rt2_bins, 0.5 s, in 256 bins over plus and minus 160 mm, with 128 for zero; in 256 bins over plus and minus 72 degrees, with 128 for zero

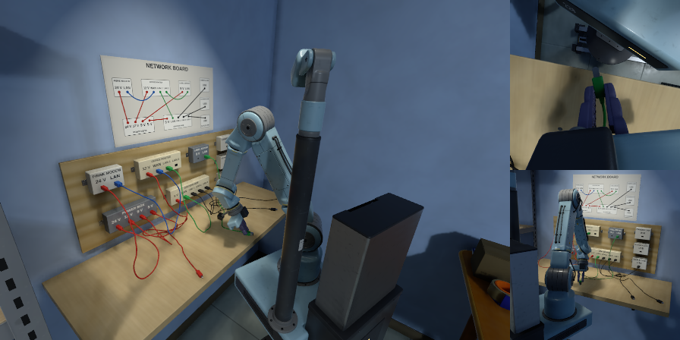R 290 101 911, -36 -34 -87, -69 72 0, 13. Base. Camera -395 556 1496, 76 -54 -36, -56 -83 6

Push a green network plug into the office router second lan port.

0 135 133 219 128 128 167 255 128 128 128
